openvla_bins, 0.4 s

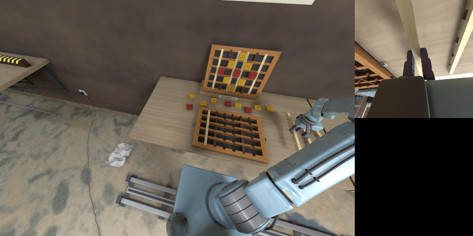R 669 69 686, 1 59 81, 96 22 -17, 13. Base. Camera 657, 0 -59 -81

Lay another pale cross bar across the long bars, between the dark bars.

65 116 119 126 127 127 0 128 128 128
